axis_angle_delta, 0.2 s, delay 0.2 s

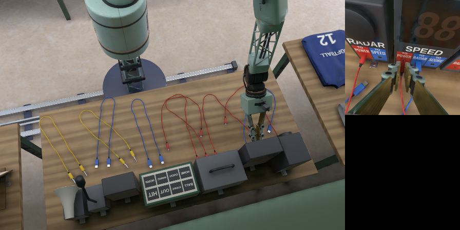R 515 -770 62, 0 -67 -74, -100 1 0, 11. Base. Camera -7 -1044 1302, 12 37 -92, 97 -25 2

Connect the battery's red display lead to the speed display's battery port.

position: 0.0 -1.4 0.1; rotation: -0.82 -0.47 0.32 0.3; gripper: 0.0
base: 0.0 0.0 0.0
